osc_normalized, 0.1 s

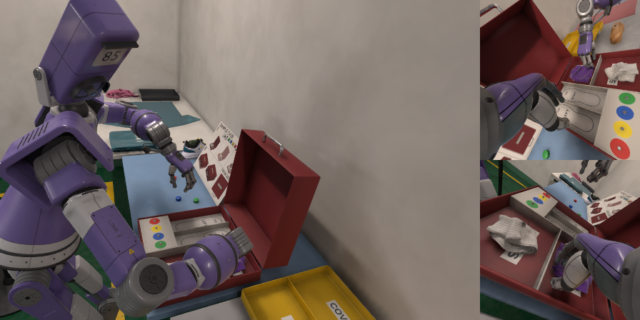R 420 -196 45, -1 -1 -100, 5 100 -1, 34, tips 15 23 124, 23 71 126, 7 71 125, -10 40 66. L 363 98 194, 0 0 -100, -77 64 0, 34, tips 15 -22 124, 24 -71 125, 7 -72 125, -10 -40 66. Base. Camera 137 -867 806, 39 81 -44, 92 -39 10

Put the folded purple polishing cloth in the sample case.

[0.001, -0.004, 0.088, 0.000, 0.000, 0.000, 0.30, 0.000, 0.000, 0.000, 0.000, 0.000, 0.000, 0.000, 0.000, 0.000, 0.000, 0.000, 0.000, 0.000, 0.000, 0.000, 0.000, 0.000, 0.000, 0.30, 0.000, 0.000, 0.000, 0.000, 0.000, 0.000, 0.000, 0.000, 0.000, 0.000, 0.000, 0.000, 0.000, 0.000, 0.000]
